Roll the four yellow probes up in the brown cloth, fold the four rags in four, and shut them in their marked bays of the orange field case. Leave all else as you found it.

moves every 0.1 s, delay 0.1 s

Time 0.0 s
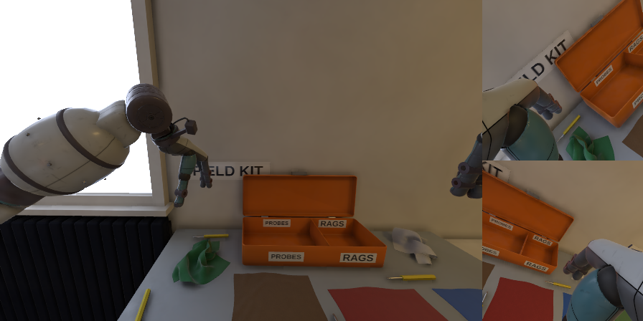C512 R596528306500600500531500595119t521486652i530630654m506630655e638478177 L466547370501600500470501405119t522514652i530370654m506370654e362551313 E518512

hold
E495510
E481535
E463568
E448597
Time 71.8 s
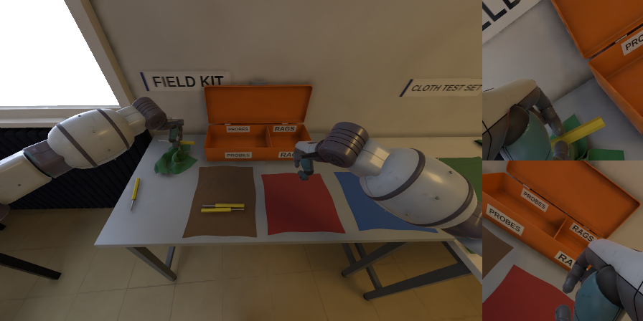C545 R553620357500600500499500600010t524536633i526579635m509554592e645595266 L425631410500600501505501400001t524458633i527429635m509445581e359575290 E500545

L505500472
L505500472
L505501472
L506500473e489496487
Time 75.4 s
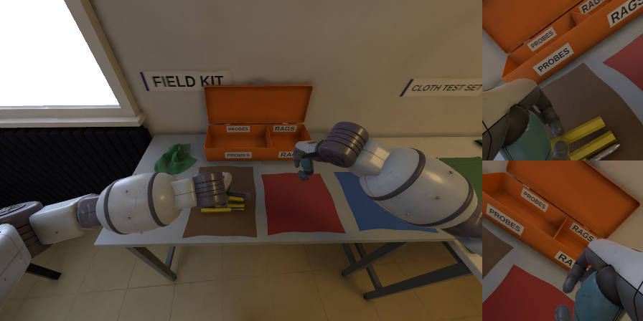C545 R553620356501600500499500600010t524536633i526579635m509554592e645595266 L484649345500600500501500400001t524458633i527429635m509445581e371598289 E500545

L500502500
hold
hold
L499501500500501499500
L499503499500500497500
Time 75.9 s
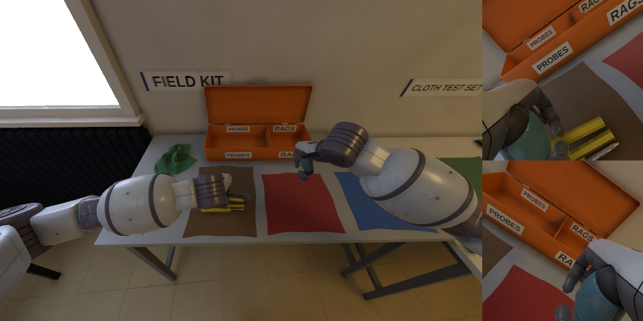C545 R553620356501600500499500600010t524536633i526579635m509554592e645595266 L484649345500600500501500400001t524458633i527429635m509445581e371599288 E500545

L499504498500500496500
L499504497500500496500
L499504498501500496500
L498504498500500495500
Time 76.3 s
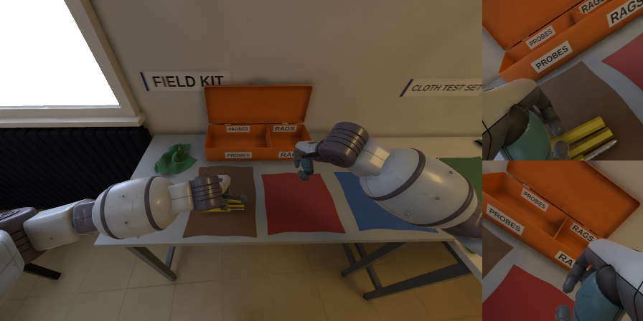C545 R553620356501600500499500600010t524536633i526579635m509554592e645595266 L483651344505600500501500400001t524458633i527429635m509445581e369599286 E500545

L499504498500500496500
L499502499
hold
hold
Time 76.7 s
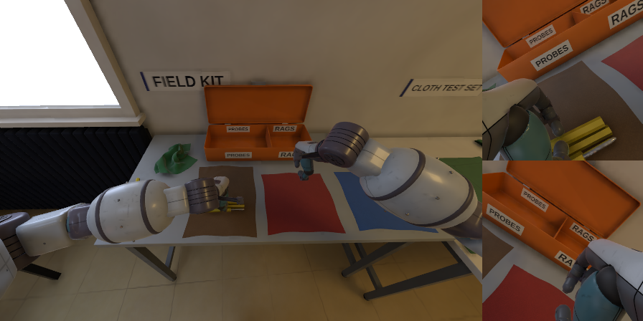C545 R553620356501600500499500600010t524536633i526579635m509554592e645595266 L483652344509600500501500400001t524458633i527429635m509445581e367600283 E500545

hold
Lt500498499i500502499
Lt499500500i500501500
Lt500501500i500499500
hold
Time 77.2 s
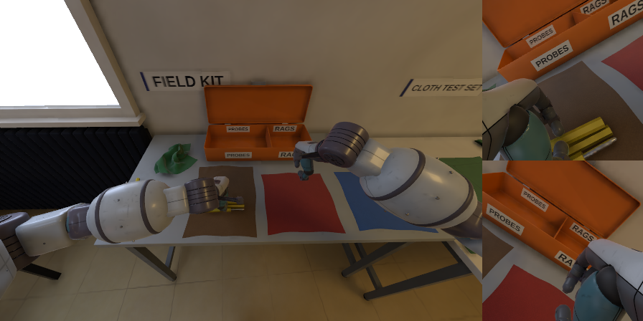C545 R553620356501600500499500600010t524536633i526579635m509554592e645595266 L483652344509600500501500400001t524459633i527429636m509445581e367600283 E500545

Lt501502500i500498500
Lt500502500i500498500
Lt500505500i499494500m500500502
Li499493500m500501506
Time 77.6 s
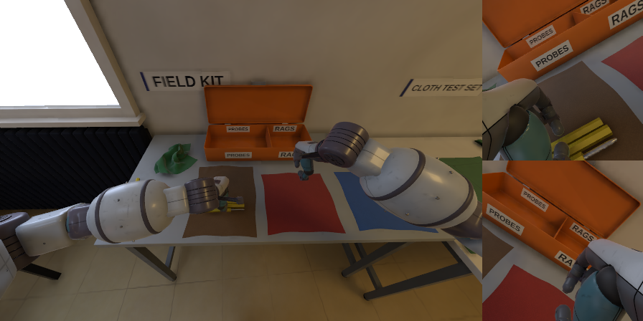C545 R553620356501600500499500600010t524536633i526579635m509554592e645595266 L483652344509600500501500400005t524461633i527426635m509445581e367600283 E500545

Lt500502500i499495500m500501508
Lm500500507
Lm500500505
Lm500500503
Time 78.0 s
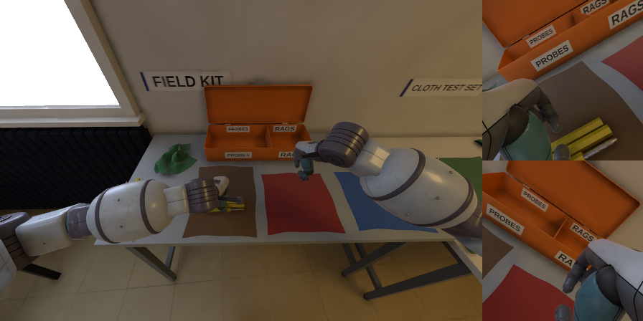C545 R553620356501600500499500600010t524536633i526579635m509554592e645595266 L483652344509600500501500400010t524464633i526420635m509446590e367600283 E500545

Lm500500502
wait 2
L500494500500500501500
L500487500500500503500t500501501i500499500
L500478501500501505500e504489514
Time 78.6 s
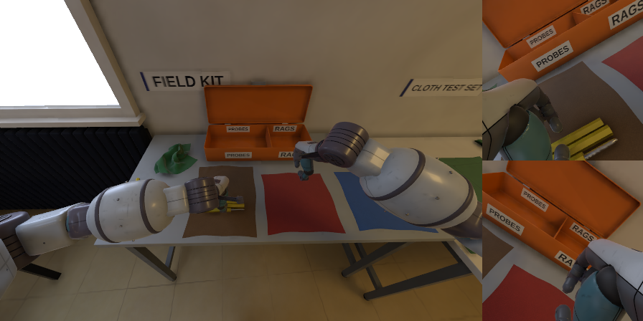C545 R553620356501600500499500600010t524536633i526579635m509554592e645595266 L483651344508600500501500400010t524464633i526420635m509446593e367599283 E500545

L497473501500503506500t500501500i500498500e501484514
L484473503500508505500e486476503
L470479504499513504500e470470488
L461486505499516502500e460467475
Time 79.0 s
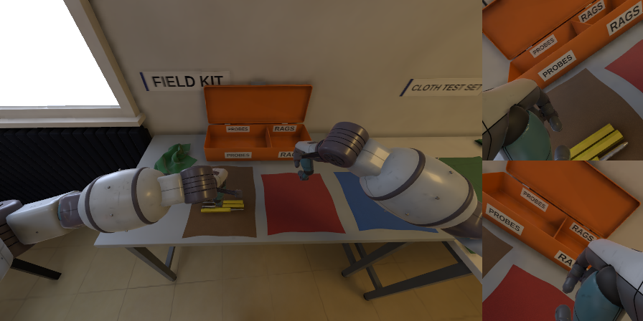C545 R553620356500600500499500600010t524536633i526579635m509554592e645595265 L478640345501600500494501400012t524465633i526418636m509446593e365593287 E500545

L458491506500517500500e459466467
L458496505500517499500e461467464
L458496506499517499500e464467464
L459496506499517499500e469468465
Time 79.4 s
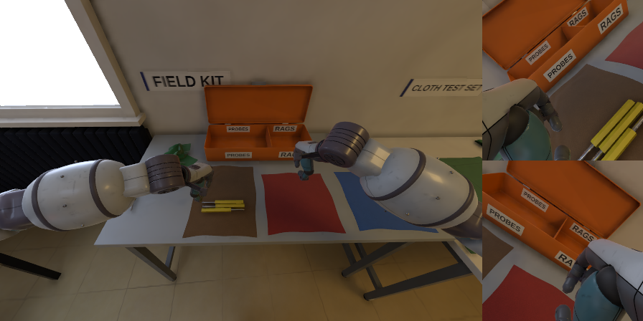C545 R553620356500600500499500600010t524536633i526579635m509554592e646595266 L462637347499600500470500405012t524465633i526418636m509446593e350580275 E500545

L458496507500517499500
L458496506500517499500
L457496506499517499500
L458496506499517499500
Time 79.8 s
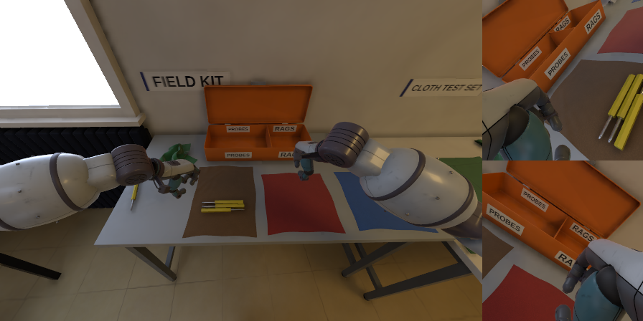C545 R553620356500600500499500600010t524536633i526579635m509554592e645595266 L446635349499600500448500415012t524465633i526418636m509446593e339568262 E500545

L458496506499517499500
L458496506500517499500
L458495507500516499500
L458496506499516499500
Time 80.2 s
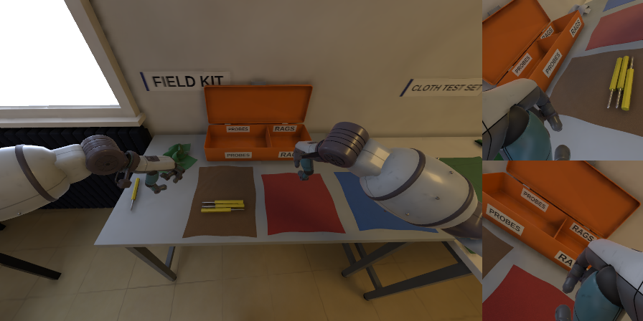C545 R553620356500600500499500600010t524536633i526579635m509554592e645595265 L428634351500600500429500430012t524465633i526418636m509446593e334560252 E500545

L459496506499517500500
L459496506500517500500
L459497507500517499500e498494497
L457499507499517499500
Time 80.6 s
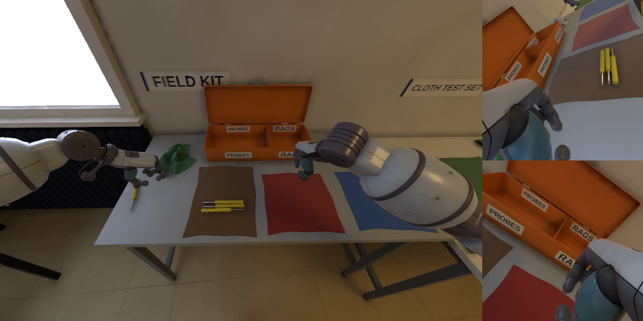C545 R553620356501600500499500600010t524536633i526579635m509554592e645595265 L412632354500600501415500448012t524465633i526418636m509446593e332556248 E500545

L457503508499516500500
L460514509499514501500
L464525511499511501500
L470529511499508501500
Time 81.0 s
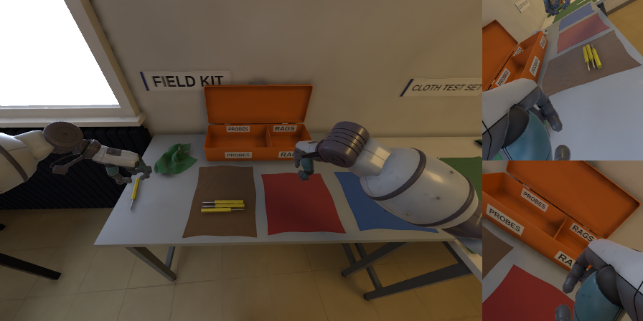C545 R553620356501600500499500600010t524536633i526579635m509554592e645595266 L395635357500600500406501467012t524465633i526418636m509446593e332556248 E500545

L476526509500506501500
L483520506500504501500
L489513504
L494506502
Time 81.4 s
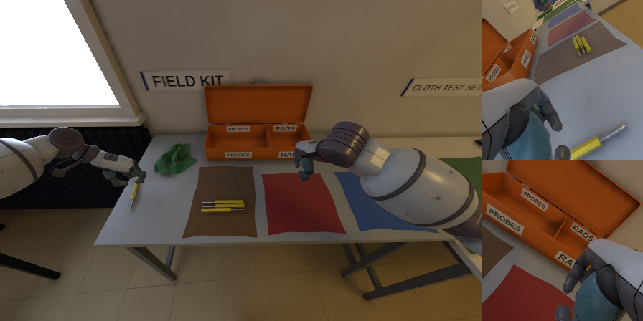C545 R553620356501600500499500600010t524536633i526579635m509554592e645595265 L386644360500600500403500475012t524465633i526418636m509446593e334561252 E500545

L498502500
L500500500500500500500
hold
hold
L499502500
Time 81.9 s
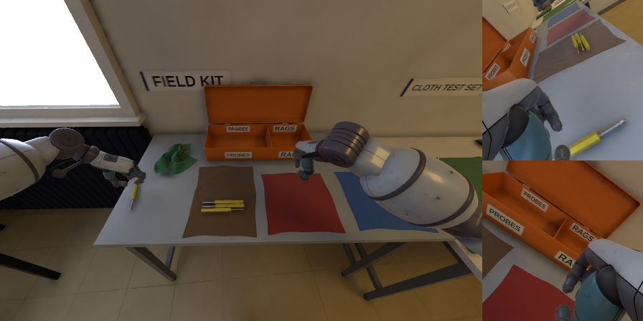C545 R553620356501600500499500600010t524536633i526579635m509554592e645595266 L385645361500600500403500475012t524465633i526418636m509446593e334562253 E500545

L499504500
L499507499500501500500
L499508499
L498511499
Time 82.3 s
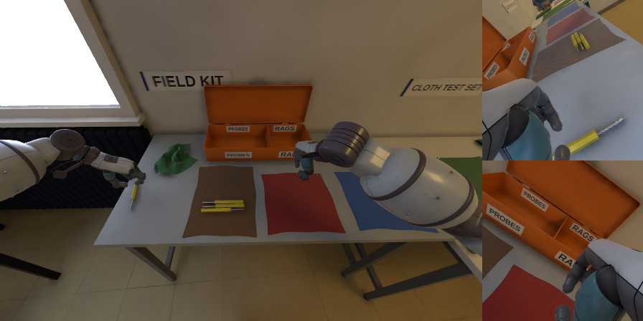C545 R553620356501600500499500600010t524536633i526579635m509554592e645595266 L384647360500600500403500475012t524465633i526418636m509446593e334562253 E500545

L497512499e501500502
L497512498500501500500
L498510499
L499508499
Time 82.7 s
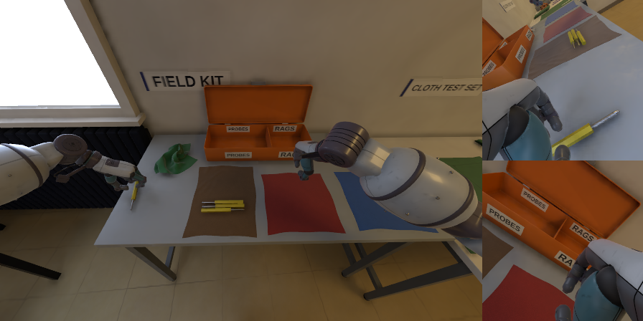C545 R553620356501600500499500600010t524536633i526579635m509554592e645595266 L383651360500600500403500476012t524465633i526418636m509446593e335563254 E500545

L499505500
hold
hold
hold
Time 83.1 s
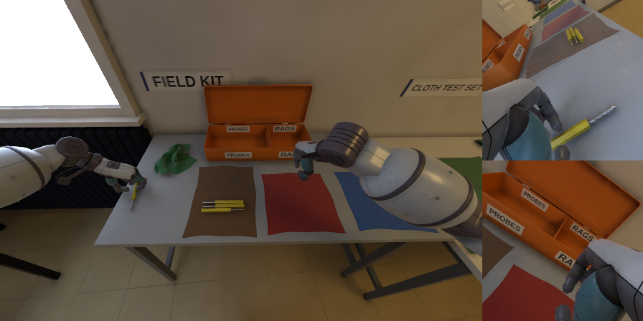C545 R553620356501600500499500600010t524536633i526579635m509554592e645595266 L383654360500600500403500477012t524465633i526418636m509446593e335564254 E500545

hold
L500502499
L500503499
L500503500
L500502500
L500503500
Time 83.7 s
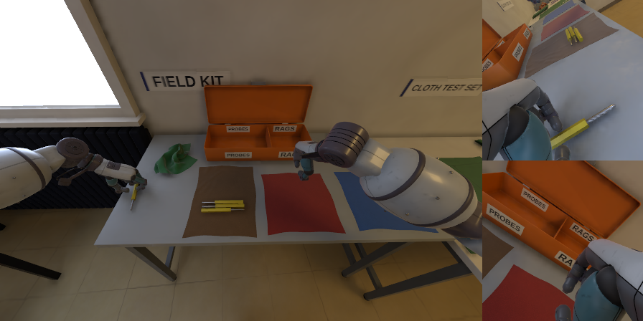C545 R553620356501600500499500600010t524536633i526579635m509554592e645595266 L383655360500600500403500477012t524465633i526418636m509446593e335564254 E500545

L500503500
L500503500
L500503500
L500503500
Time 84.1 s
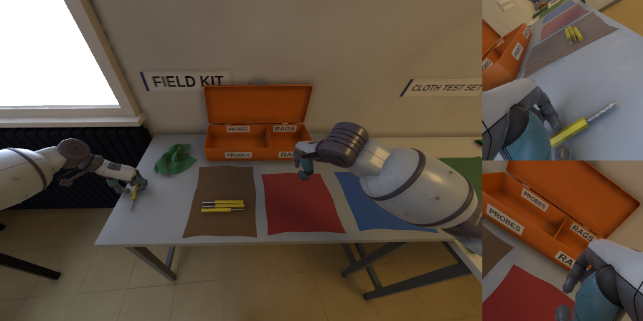C545 R553620356501600500499500600010t524536633i526579635m509554592e645595266 L383656360500600500403500477012t524465633i526418636m509446593e335565255 E500545

L500503500
L500503500
L500503500
L500500500
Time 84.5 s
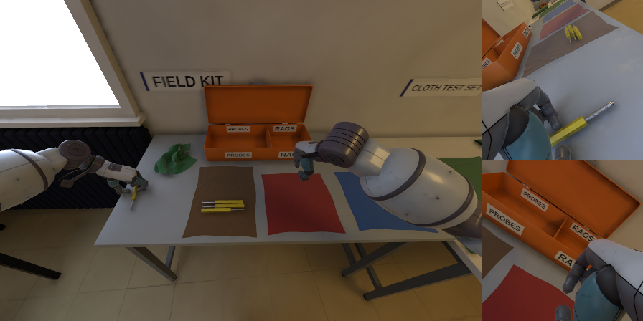C545 R553620356501600500499500600010t524536633i526579635m509554592e645595266 L383657360500600500403500476012t524465633i526418635m509446593e336565255 E500545

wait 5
Li499500500
hold
L500501500
hold
hold
Lt500498500i500502500
Lt500495500i501505500
hold
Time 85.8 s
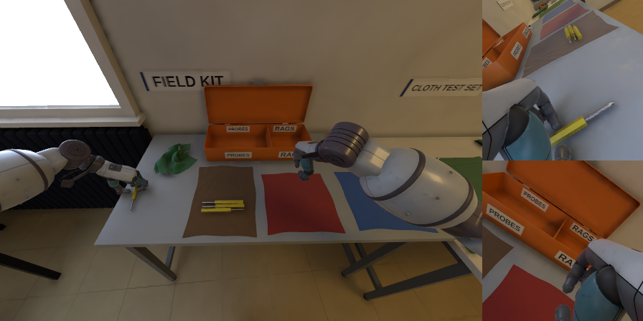C545 R553620356501600500499500600010t524536633i526579635m509554592e645595266 L383657360500600500403500476011t524464633i526419635m509446593e336565255 E500545

Li501504500
Li500504500
Lt500499500i500504500
Lt500498500i500504500
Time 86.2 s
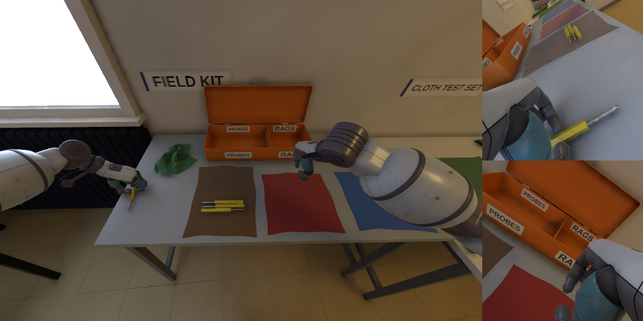C545 R553620356501600500499500600010t524536633i526579635m509554592e645595266 L383657360500600500403500476004t524460633i527425635m509446593e336565255 E500545

Lt500501500i500499500
L499501500t500499499i500501499m500500499
Lt500498499i500502499m500501496
L500501500
Lt500497499m500500496
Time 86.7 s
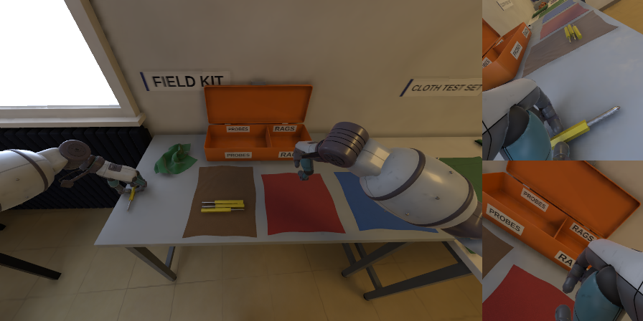C545 R553620356501600500499500600010t524536633i526579635m509554592e645595266 L383657360500600500403500476003t524460633i527427634m509446591e336565255 E500545

L500501500i500503499m500500496
Lm500500496
Lm500500496
L500502500i500502500m500500496
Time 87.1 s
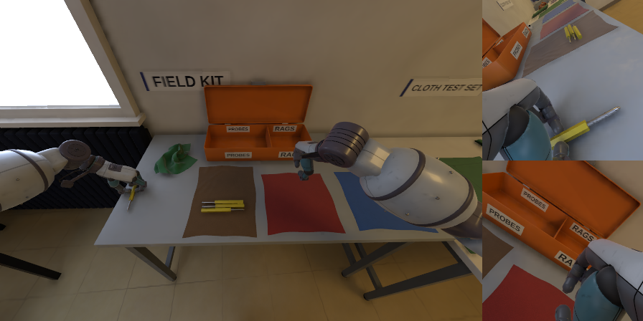C545 R553620356501600500499500600010t524536633i526579635m509554592e645595266 L383657360500600500403500476002t524459633i527427634m509446586e336565255 E500545

hold
L500501500m500499498
hold
hold
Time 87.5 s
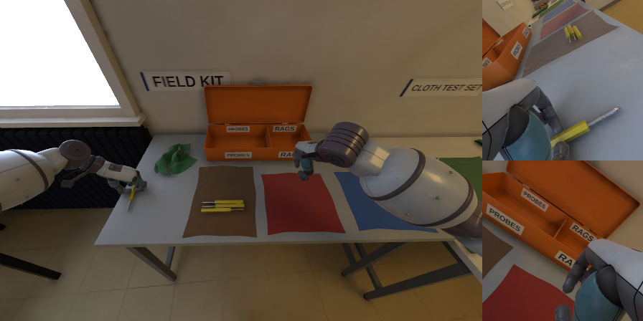C545 R553620356501600500499500600010t524536633i526579635m509554592e645595266 L383657360500600500403500476002t524459633i527427635m509445581e336566255 E500545

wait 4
L500497500
L500495500
L500492500
L500492500t501497500i501503499
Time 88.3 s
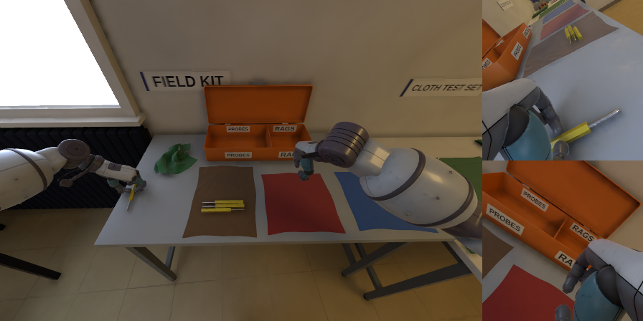C545 R553620356501600500499500600010t524536633i526579635m509554592e645595265 L383656359500600500403500477001t524458632i527428635m509445581e336565254 E500545

L500491500
L500491500
L500491501t500497499i500503499
L500492501
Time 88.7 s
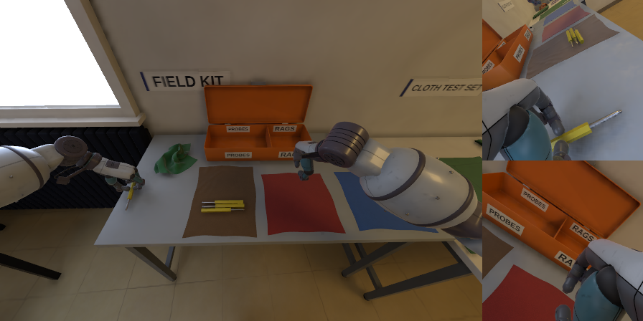C545 R553620356501600500499500600010t524536633i526579635m509554592e645595266 L383652360500600500403500476001t525458633i528428635m509445581e335564254 E500545

L500492500
L500492499
L500492499
L500493500
